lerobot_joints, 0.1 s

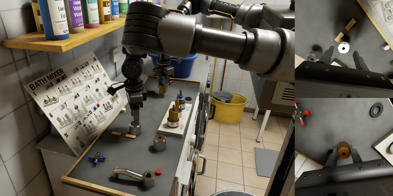R joints 106 21 -127 102 -57 8 -66, 523 -198 913, 0 0 -100, -81 59 0, 37. L joints 103 17 -118 94 -65 11 16, 547 156 937, 0 0 -100, 49 -87 0, 61. Torso joints 755. Base. Camera 275 831 1407, 27 -84 -47, -95 -31 -1
{"right_j1.pos": 105.6, "right_j2.pos": 21.5, "right_j3.pos": -126.9, "right_j4.pos": 101.8, "right_j5.pos": -56.9, "right_j6.pos": 8.0, "right_j7.pos": -65.6, "right_grip.pos": 34, "left_j1.pos": 103.2, "left_j2.pos": 17.2, "left_j3.pos": -117.8, "left_j4.pos": 93.9, "left_j5.pos": -65.5, "left_j6.pos": 11.0, "left_j7.pos": 15.7, "left_grip.pos": 55, "t1.pos": 755.2, "forward.pos": 0.0, "left.pos": 0.0, "turn_left.pos": 0.0}

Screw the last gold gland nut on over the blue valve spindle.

{"right_j1.pos": 110.7, "right_j2.pos": 19.8, "right_j3.pos": -125.7, "right_j4.pos": 107.1, "right_j5.pos": -57.6, "right_j6.pos": 10.6, "right_j7.pos": -77.9, "right_grip.pos": 26, "left_j1.pos": 103.2, "left_j2.pos": 17.3, "left_j3.pos": -117.8, "left_j4.pos": 94.1, "left_j5.pos": -65.4, "left_j6.pos": 10.9, "left_j7.pos": 15.7, "left_grip.pos": 55, "t1.pos": 755.3, "forward.pos": 0.0, "left.pos": 0.0, "turn_left.pos": 0.0}
